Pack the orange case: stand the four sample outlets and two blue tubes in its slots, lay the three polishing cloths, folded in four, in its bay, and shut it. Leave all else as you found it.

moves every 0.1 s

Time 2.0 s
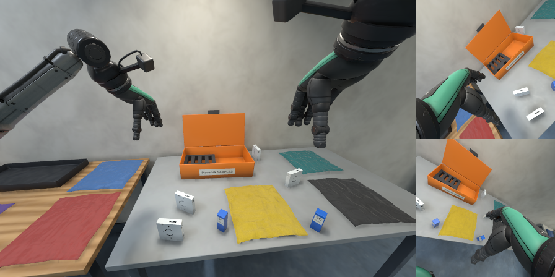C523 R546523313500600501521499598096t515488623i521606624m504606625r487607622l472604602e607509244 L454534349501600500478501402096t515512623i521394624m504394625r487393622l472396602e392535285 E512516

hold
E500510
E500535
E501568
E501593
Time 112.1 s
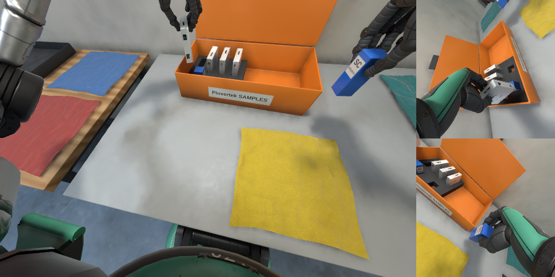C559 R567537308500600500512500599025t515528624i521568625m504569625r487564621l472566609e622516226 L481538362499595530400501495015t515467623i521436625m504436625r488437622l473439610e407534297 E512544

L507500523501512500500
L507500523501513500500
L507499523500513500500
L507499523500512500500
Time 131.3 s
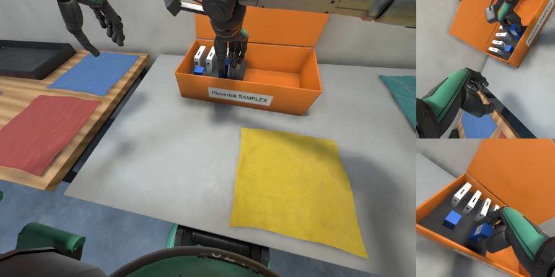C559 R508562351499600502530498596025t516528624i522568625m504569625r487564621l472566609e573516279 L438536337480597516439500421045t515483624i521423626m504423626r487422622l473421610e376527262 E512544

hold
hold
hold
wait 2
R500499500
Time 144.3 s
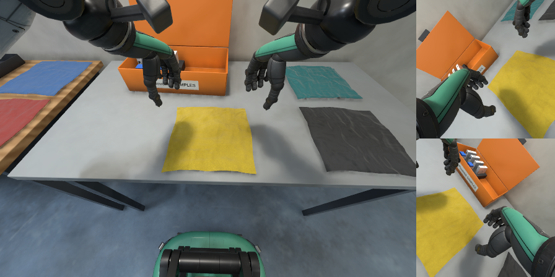C554 R527550318500600500468500595058t515510624i521583625m504583625r487584621l472586610e613519261 L473550319500600500464500407057t514489625i521417626m504417625r487416621l472414610e392539273 E501538

hold
hold
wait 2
R499506500 L500506500
R499513500 L501513499
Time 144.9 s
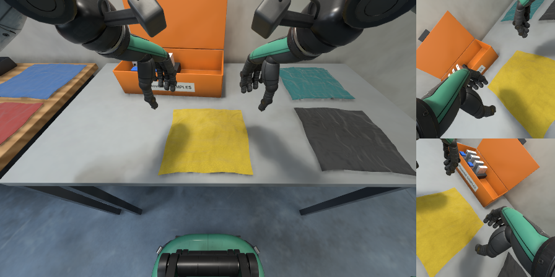C554 R526551318499600500467500594058t515510624i521583625m504583625r487584621l472586610e612520263 L472550319500600500465500406057t514489625i521417626m504417625r487416621l472414610e391540271 E500538

R498524500 L502524499
R497531500 L502531499
R497535500 L502536499
R497535500 L502536499
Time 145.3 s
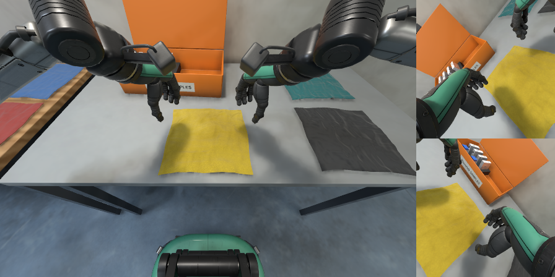C554 R525560319500600500467500594058t515510624i521583625m504583625r487584621l473586610e613524263 L473560319499600500465500406057t514489625i521417626m504417625r487416621l472414610e389544268 E500538

R497535500 L502536498
R497536500e499510502 L502536498
R497535500 L502536499
R497534500 L502535499
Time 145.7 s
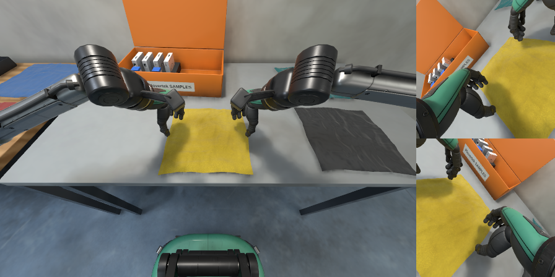C554 R524576319500600500467500594058t515510624i521583625m504583625r487584621l473586610e612529264 L474576318499600500465500406057t514489625i521417626m504417625r487416621l472414610e388550265 E500538

R498528499 L502528499
R498519499 L501519499e498503495
R499509500 L501509499
hold
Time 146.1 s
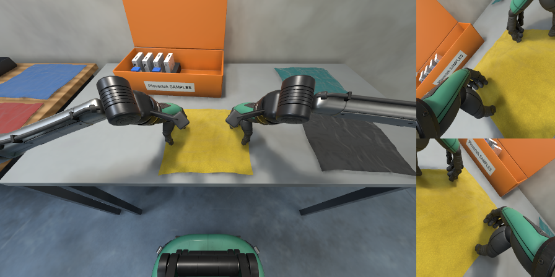C554 R523585319499600500467500594058t515510624i521583625m504583625r487584621l473586610e612532265 L474585318500600500465500406057t514489625i521417626m504417625r487416621l472414610e388552263 E500538

L500501499
hold
hold
L500499500
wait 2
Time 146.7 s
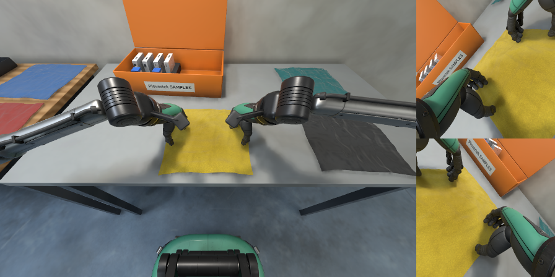C554 R523586319499600500467500594058t515510624i521583625m504583625r487584621l473586610e612532265 L474586318500600500465500406057t514489625i521417626m504417625r487416621l472414610e388552263 E500538

hold
L500500500
R500501500 L500502500
R500503500 L500503500
R500504499 L500504500
R500503499 L500503499
